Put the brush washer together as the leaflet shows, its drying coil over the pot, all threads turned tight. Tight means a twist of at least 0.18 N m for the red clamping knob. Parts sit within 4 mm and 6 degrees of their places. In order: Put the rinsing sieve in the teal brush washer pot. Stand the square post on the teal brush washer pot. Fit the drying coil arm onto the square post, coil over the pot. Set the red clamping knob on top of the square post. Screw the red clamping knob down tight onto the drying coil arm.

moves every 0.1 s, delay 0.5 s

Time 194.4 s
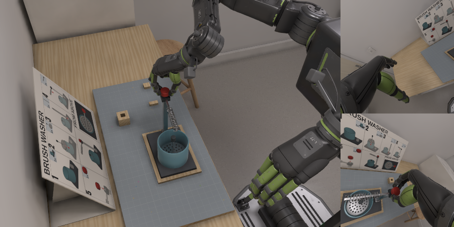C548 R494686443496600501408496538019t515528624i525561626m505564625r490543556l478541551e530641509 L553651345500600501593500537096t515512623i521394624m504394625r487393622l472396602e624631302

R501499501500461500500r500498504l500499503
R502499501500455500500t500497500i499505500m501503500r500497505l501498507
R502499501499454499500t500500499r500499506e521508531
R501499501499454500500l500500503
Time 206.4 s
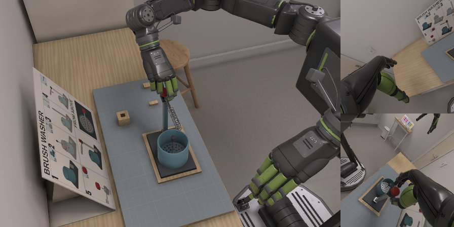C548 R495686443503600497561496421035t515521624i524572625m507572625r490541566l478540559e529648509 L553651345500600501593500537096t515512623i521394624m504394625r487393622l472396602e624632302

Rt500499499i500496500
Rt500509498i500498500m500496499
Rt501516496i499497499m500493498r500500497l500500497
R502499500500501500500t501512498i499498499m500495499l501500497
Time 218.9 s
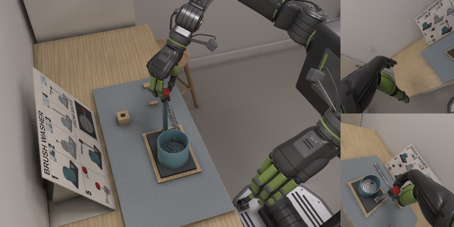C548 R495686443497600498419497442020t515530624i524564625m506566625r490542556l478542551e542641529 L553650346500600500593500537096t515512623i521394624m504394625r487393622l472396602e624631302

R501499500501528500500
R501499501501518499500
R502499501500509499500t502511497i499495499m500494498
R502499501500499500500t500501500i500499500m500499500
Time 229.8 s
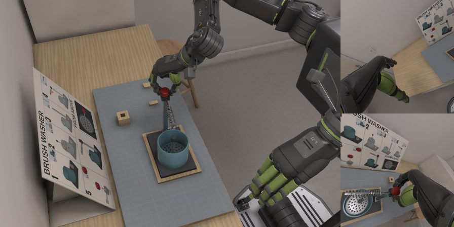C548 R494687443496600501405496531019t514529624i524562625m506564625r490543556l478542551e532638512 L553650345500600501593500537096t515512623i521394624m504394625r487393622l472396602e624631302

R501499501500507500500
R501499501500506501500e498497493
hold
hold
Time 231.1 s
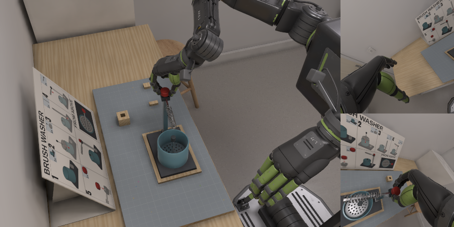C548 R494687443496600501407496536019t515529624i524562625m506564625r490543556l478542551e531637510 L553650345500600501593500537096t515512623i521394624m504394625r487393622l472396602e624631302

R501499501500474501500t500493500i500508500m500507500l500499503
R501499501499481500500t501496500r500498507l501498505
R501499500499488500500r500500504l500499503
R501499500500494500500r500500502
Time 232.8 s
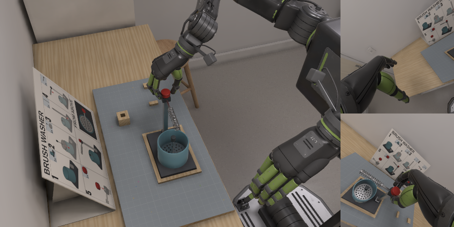C548 R495686442497600498405496468025t515526624i524565626m506566626r490540566l479539559e540642526 L553650345500600501593500537096t515512623i521394624m504394625r487393622l472396602e624631302

R501499502500511500500t502523493l501500497e496495493
R500499502500517501500t502520494r500500497
R500498502500522501500r500500497l501501497
R500498502500521500500t505520494i498491497m499489496r500500497
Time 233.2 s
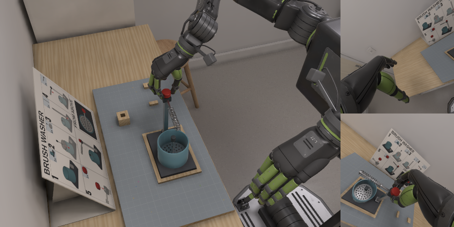C548 R495687442497600498405496469021t515525624i525561626m506563626r490540566l479539559e539642525 L553650345500600501593500537096t515512623i521394624m504394625r487393622l472396602e624631302

R500499502500517500500t507523493i498490497m499487495r500500497l500500498
R501499501501513500500t509525492i498489496m499486494r499500497l500500498
R501498501501509500500t510526491m499485493l500500498
R501499502500506500500t512526491i497489496r500501498l500501498
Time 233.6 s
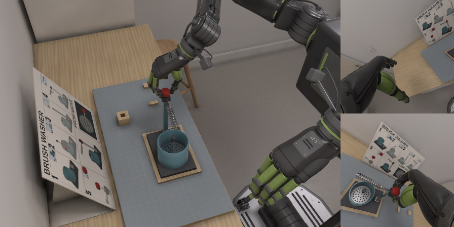C548 R495687443496600499400496493019t512528624i524561625m507564625r491540562l480539556e537640521 L553650346500600500593500537096t515512623i521394624m504394625r487393622l472396602e624631302

R501499501500505500500m498484493
R501498501500505500500e498495494
R501499501500506500500t514527490r499501499l500501499
R501499501500506500500
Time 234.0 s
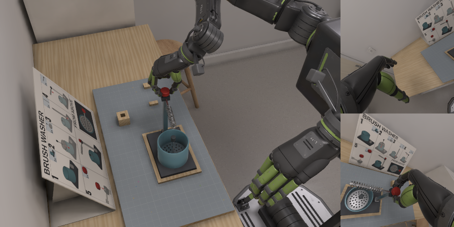C548 R494687443496600500401496513019t509529623i525560625m508564626r490540558l479540553e534639516 L553650345500600501593500537096t515512623i521394624m504394625r487393622l472396602e624631302

R501498501500505500500
R501498501500505500500t508526491i498492497r500502499l500501500
R501499502500505500500
R501499502500504500500
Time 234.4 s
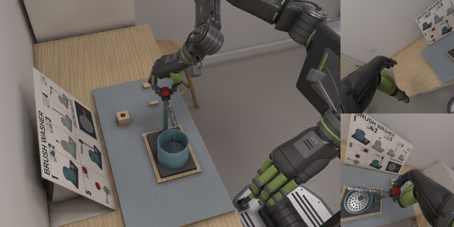C548 R494687443496600500402496520018t514529624i524558624m507564626r490541557l479541552e533638514 L553650345500600501593500537096t515512623i521394624m504394625r487393622l472396602e624631302

R501498501500503500500t505525491i499493498m499481492
R501498501500502500500t502523491i499493498
R502499500t494512495i500495498m499488495
Rt494511495i499493497m499491496
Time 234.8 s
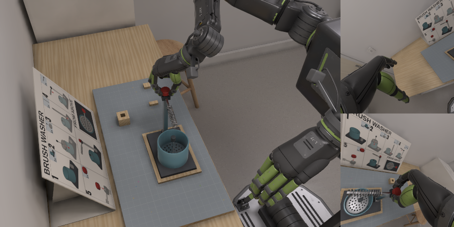C548 R494687443496600501404496527014t518531624i523556624m507564626r490543556l478542551e532638513 L553650345500600501593500537096t515512623i521394624m504394625r487393622l472396602e624631302

hold
Rt495513495i498491497m499490496
Ri499490497
Rm499491496
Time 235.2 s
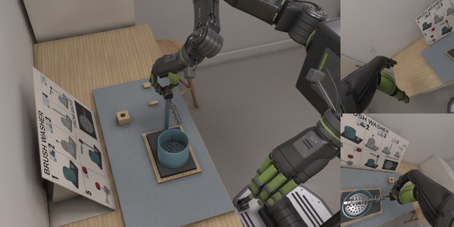C548 R494687444496600501405496530000t524544620i523554623m507556623r490543556l478542551e532637512 L552650345500600501593500537096t515512623i521394624m504394625r487393622l472396602e624631302

Rt496513494i498488495m499491496
Rt496513494i497488495
Rt495505498i498494498m500498499r500499502l501499501
R503499500t494487503i500509501m501513502r500497503l501497503
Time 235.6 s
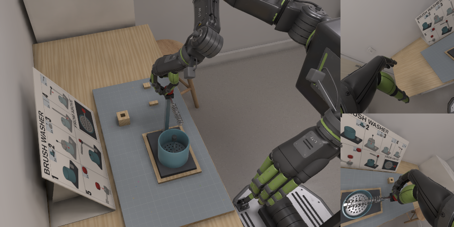C548 R494686444496600501405496530000t522546620i523555624m506554623r490543556l478542551e532637512 L553650345500600501593500537096t515512623i521394624m504394625r487393622l472396602e624631302

Rt494473504i501514500m501519502r500498508l501498507
R503499500t494469504i501518500m501522502r500499505l500499504
Rt495471502i500514500r500500503l500500502
Rt497486500r500500502l500500502
Rt499498500
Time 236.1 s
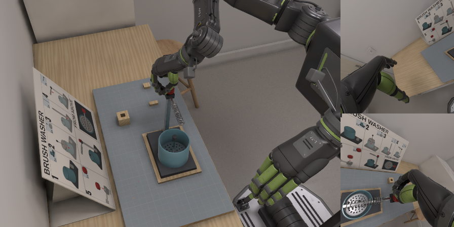C548 R494686444496600501405496530000t521546620i523557625m506555623r490541558l479541552e532637512 L553650345500600501593500537096t515512623i521394624m504394625r487393622l472396602e624631302

Rt500504500i500501500r500500502
Rr500500502l500500501
hold
Rt500501500
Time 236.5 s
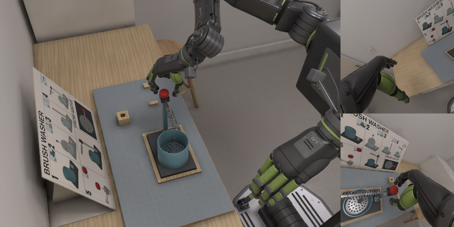C548 R495686444496600501405496529049t515512624i523576625m507577625r490540563l479539557e532637512 L553650345500600501593500537096t515512623i521394624m504394625r487393622l472396602e624631302

R501497500
R501495500
R501493500
hold
hold
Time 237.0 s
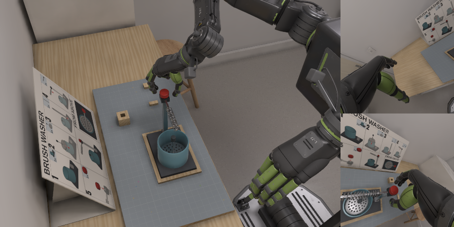C548 R494686443496600501405496529046t515516624i523576625m507577625r490540566l478539559e532637512 L553650345500600501593500537096t515512623i521394624m504394625r487393622l472396602e624631302

R501499501
hold
Rt500504500i500496500m500495500
R501501498t500505500
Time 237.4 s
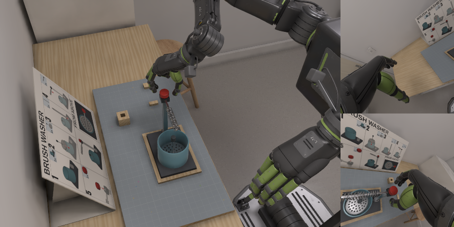C548 R494685443496600501405496529045t515516624i523576625m507577625r490540566l478539559e532637512 L553650345500600501593500537096t515512623i521394624m504394625r487393622l472396602e624631302

R501504496i500496500m500495500
R500505496t500504500i500496500m500496500
R500503499t500503500
Rt500501500i501500500
Rt500505499i500498500m500497499r500500498l501500499
Rt500501500i500500501m500499500r500500499l501500500
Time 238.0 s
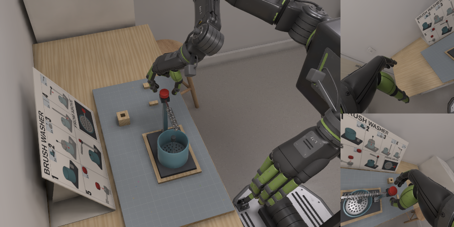C548 R494685443496600501404496529038t515520624i523573625m507573625r490540566l478539559e532637511 L553650345500600501593500537096t515512623i521394624m504394625r487393622l472396602e624631302

Rt500504500i500498500m500497500r500500499l500500499
R501499500i500495500m500496501r500500501l500500501
Rt500503501i500494500m500495500
Rt500503501i500495500m500495500
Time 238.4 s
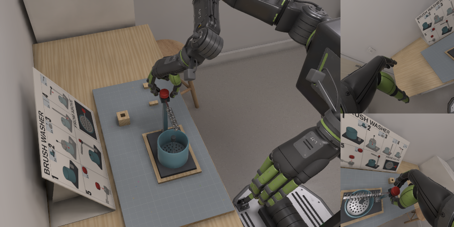C548 R494687442496600501404496529031t515524624i524570625m507569625r490540566l479539559e531638511 L553650345500600501593500537096t515512623i521394624m504394625r487393622l472396602e624631302

Rt500499500i500494500m500499500
Rt500504499i500498499m500498499
Rt501509498i499497499m500496498r500500498l500500498
Rt501510498r500500497
R502499501t501507498r500500497l501500497
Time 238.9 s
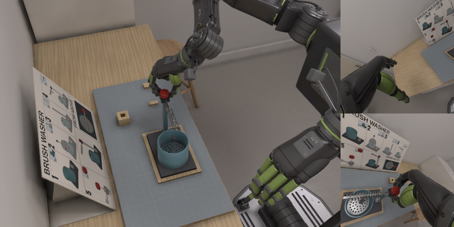C548 R494687442496600501405496529023t515526625i524565626m507564626r490540566l479539560e531637511 L553650345500600501593500537096t515512623i521394624m504394625r487393622l472396602e624631302

R502499503r500500497
R502499504500497500500r500500497l501500498
R502499504500493500500r500500497l500500498
R502499503500489500500t500507499r500500497l500500498
R501499502500486500500r500501498l500501498
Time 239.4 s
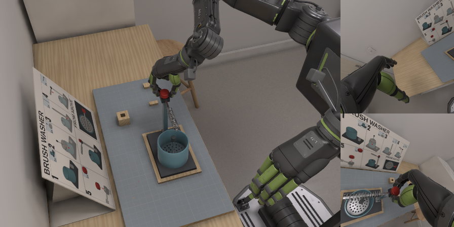C548 R494687442496600501404496529021t515527624i524564626m507564625r490540564l479539558e531638511 L553650345500600501593500537096t515512623i521394624m504394625r487393622l472396602e624631302

R501499501500486500500r500501498l500501498
R501499501500487500500i500496499
R501499500500491500500t498508498r499501499l500501499
R501499500500495500500t497509498r499501499l500501499
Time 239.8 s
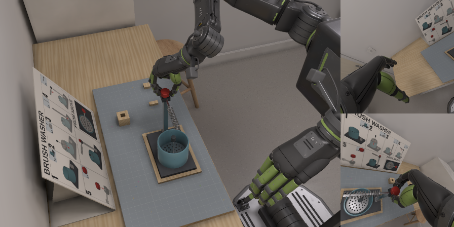C548 R495687443496600500403496522022t516527624i524564626m507563625r490540560l479539555e533638515 L553650345500600501593500537096t515512623i521394624m504394625r487393622l472396602e624631302

R501499500500497500500i499495499r500501499l500501499
R501499500499498500500t497507498i499496499r500501499
Rt499502499i500498499m500499499r500500499
R502499500500499500500t500499500i500501500m500501500r500499501l500499501e501495500
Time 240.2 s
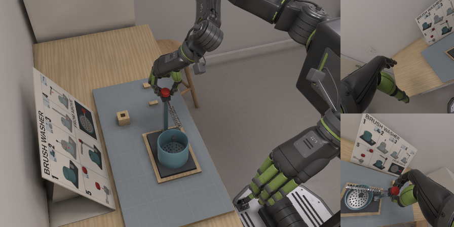C548 R494687444496600500400496503021t518528625i524564626m507563625r490541558l479540553e536640519 L553650346500600501593500537096t515512623i521394624m504394625r487393622l472396602e624631302

R502498500t500497500i500503500m500503500e500496498
R501496499t499495500i500505500m500505500
R501493500t498488500i500512500m500514500r500500503l500500502
R501490501t498492500i500510500m500511500r500500504
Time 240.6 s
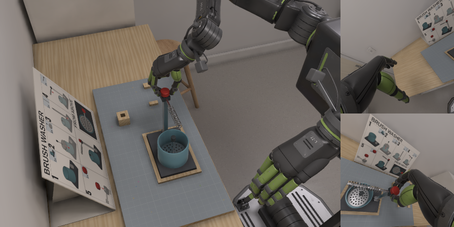C548 R494687444496600499400496499021t518528624i524565626m507563625r490542557l478542552e536640520 L553650345500600501593500537096t515512623i521394624m504394625r487393622l472396602e624631302

R501492501t498495500i500506500l501498503
Rl501498503
Rt499500500r500500502l501499504
Rr500500502
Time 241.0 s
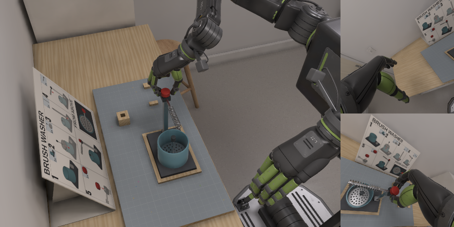C548 R495686444497600500400497498030t518523624i524569626m506567625r490541558l478541553e536639520 L553650345500600501593500537096t515512623i521394624m504394625r487393622l472396602e624631302

Rt499506500i500494500m500496500r500499504l500500502
R501502499m500495500
R502505498t500505500i500494500l500500501
R502507498t500501500i500498500m499500500
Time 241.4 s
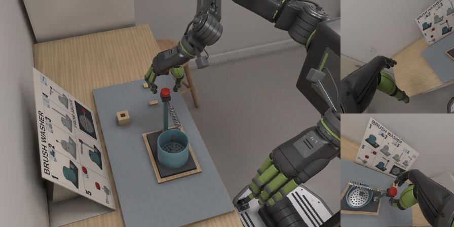C548 R495684444497600500400497498046t516516624i524577626m507577625r490541562l479539557e536638520 L553650345500600501593500537096t515512623i521394624m504394625r487393622l472396602e624631302

R502506499t500505499i500496499m500498500r500501499l500500499
Rt500502500i500499500m500497501r500501500l501500500
Rt500503500i500498500m500498500
Ri500497500m500497500l500500501
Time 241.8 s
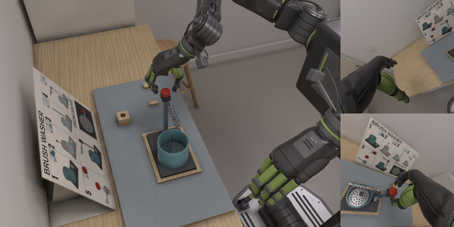C548 R495684443496600500400496498036t515521625i524572626m506573625r490540566l479539559e536639520 L553650345500600501593500537096t515512623i521394624m504394625r487393622l472396602e624631302

Rt500504500i500494500m500494500
Rt500504500i500494500m500495500
Rt500504500i500494500m500495500
Rt500502499i500498499m500499499
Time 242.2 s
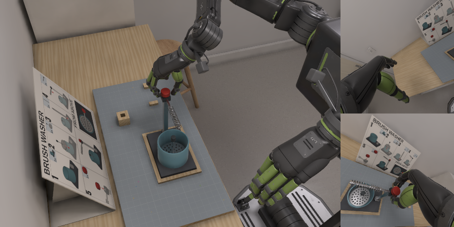C548 R495687443497600500400497498030t515524624i524569626m506570626r490541566l479539559e536639519 L553650345500600501593500537096t515512623i521394624m504394625r487393622l472396602e624631302

Rt500506499i499497499m500497499r500500498l501500499
Rt501511497i499496498m500496498r500500497l501500497
R500499501
R500499502i499495499m500495499r500500497l501500497
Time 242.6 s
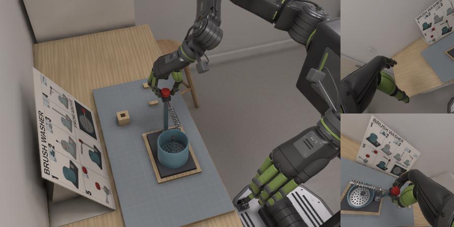C548 R495687443497600500400497498023t515527625i524564626m506566626r490541566l478539560e536639519 L553650345500600501593500537096t515512623i521394624m504394625r487393622l472396602e624631302

R500499502500496501500r500500497l501500497
R500499502500492501500i499494499m500495498r500500497
R500499502500489500500t500509498r500500497l500500498
R501499501500486500500
R501499501500485500500r500501497l500501498
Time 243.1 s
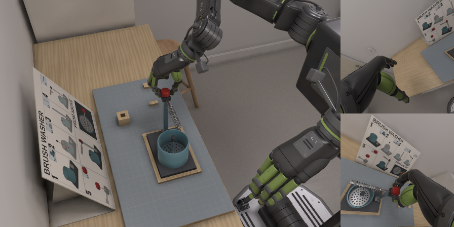C548 R495687443497600500400497498021t515528624i524564625m506565625r490541563l479539557e536640520 L553650345500600501593500537096t515512623i521394624m504394625r487393622l472396602e624631302

R501499501500486500500
R501499500500489500500
R501499500500492500500t496510497m500497499r499501498l500501499
R501499500499494500500
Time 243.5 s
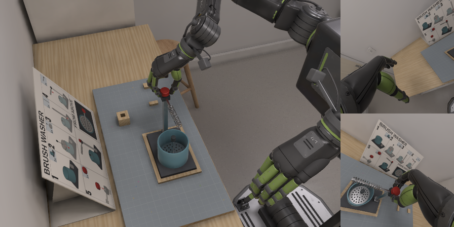C548 R494687444496600499402496482021t517528624i524563626m506564625r491540559l479539554e538641524 L553650345500600501593500537096t515512623i521394624m504394625r487393622l472396602e624631302

R501499500499496500500
R501499501500498500500t495509498r500501499l500501499
R501499500500498500500t495507498i500495498m500498499
Rt498503500i500498500m500499500
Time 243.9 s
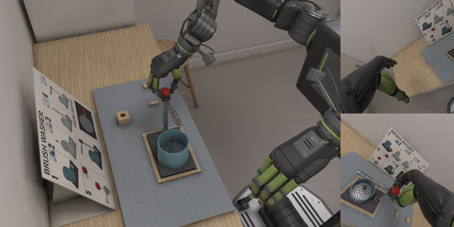C548 R494687444497600499406496466021t518528624i524563626m506563625r490542557l479540552e540643527 L553650345500600501593500537096t515512623i521394624m504394625r487393622l472396602e624631302

Rt500499500i500501500m500501500r500499500l500499501
R501498501t500497500i499503500m500503500
R501497501t500496500i500505500m500505500
R501493500t499489500i500514500m500513500r500500503l500500503
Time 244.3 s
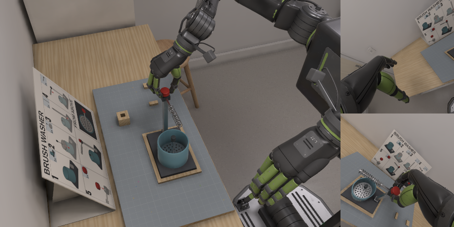C548 R494687444497600498408496462021t518528624i524563626m506563625r490543556l478542551e541643528 L553650345500600501593500537096t515512623i521394624m504394625r487393622l472396602e624631302

R501489500t498492500i500511500m500510500r500499503l501499503e500493498
Rt498495500r500499507l501498504
R502497500t498499500m500502500r500499505l501498503
Rr500500503l501499503
Rr500500502
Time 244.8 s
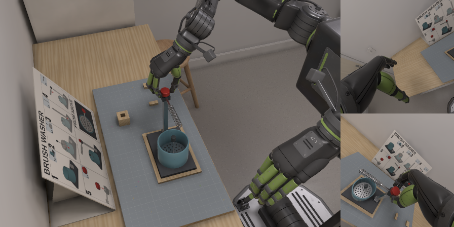C548 R494686444497600498408496461029t518523624i524568626m506568625r490542556l478541552e541643528 L553650345500600501593500537096t515512623i521394624m504394625r487393622l472396602e624631302

R501497500t500496500i500504500m500504501r500500502l500500502
R501488502t500495500m500505501r500500502
R503477505m500504500
R507475515500501500500r500500501l500501501
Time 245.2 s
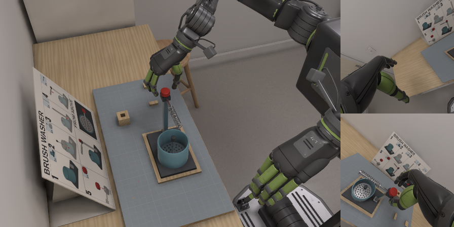C548 R494684444497600498408496461046t515516624i524577626m506577625r490540563l479538557e541641528 L553650345500600501593500537096t515512623i521394624m504394625r487393622l472396602e624631302

R511480526500503500500
R514484534500504500500
R516487538501504500500
R516487539501504500500
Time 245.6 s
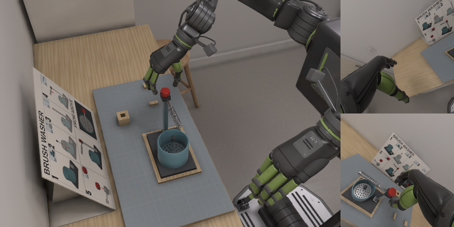C548 R495679445497600498408496461054t515512624i524581626m506581626r490540565l479538559e542640528 L553650345500600501593500537096t515512623i521394624m504394625r487393622l472396602e624631302

R515488537500503500500
R513490532500503500500
R511492524501503500500
R507495513
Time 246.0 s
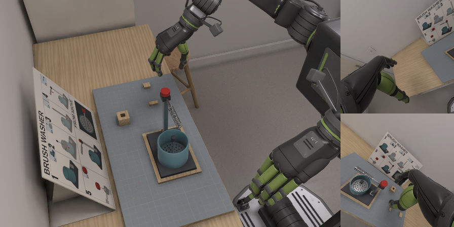C548 R500672458496600499406496466055t515512624i524581626m506582625r490540566l478539560e551642538 L553650346500600501593500537096t515512623i521394624m504394625r487393622l472396602e624631302

hold
hold
hold
hold
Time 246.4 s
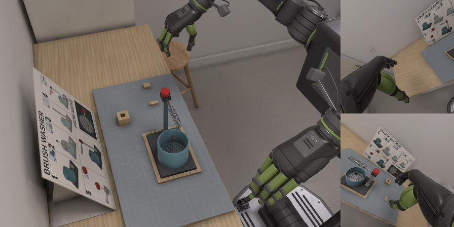C548 R506668473496600499404496471055t515512624i524581626m506582625r490540566l478539560e561647546 L553650346500600500593500537096t515512623i521394624m504394625r487393622l472396602e624631302

hold
R502498501
R502498500
hold
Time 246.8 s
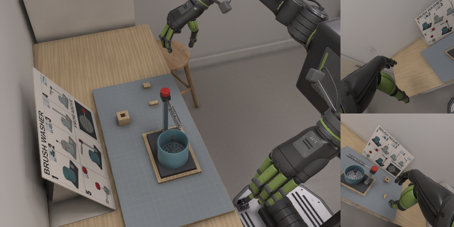C548 R506668473496600499404496471055t515512624i524581626m506582625r490540566l478539560e562647546 L553650346500600501593500537096t515512623i521394624m504394625r487393622l472396602e624631302

hold
hold
hold
hold
hold
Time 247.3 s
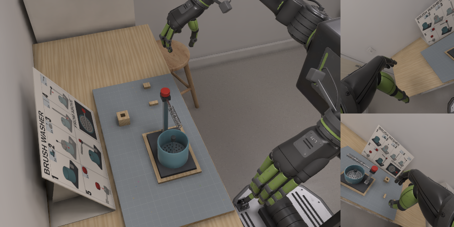C548 R506668474496600499404496471055t515512624i524581626m506582625r490540566l478539560e562647546 L553650346500600500593500537096t515512623i521394624m504394625r487393622l472396602e624631302

hold
hold
hold
hold
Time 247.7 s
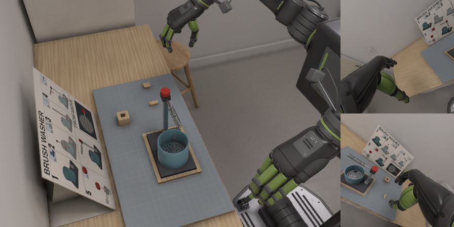C548 R506668474496600499404496471055t515512624i524581626m506582625r490540566l478539560e562647546 L553650346500600501593500537096t515512623i521394624m504394625r487393622l472396602e624631302

hold
hold
hold
hold
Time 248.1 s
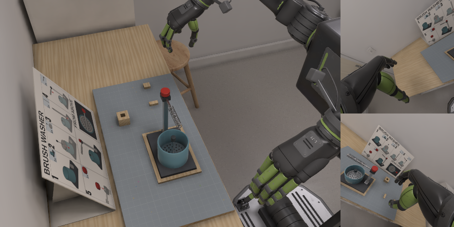C548 R506668474496600499404496471055t515512624i524581626m506582625r490540566l478539560e562647546 L553650346500600500593500537096t515512623i521394624m504394625r487393622l472396602e624631302

done
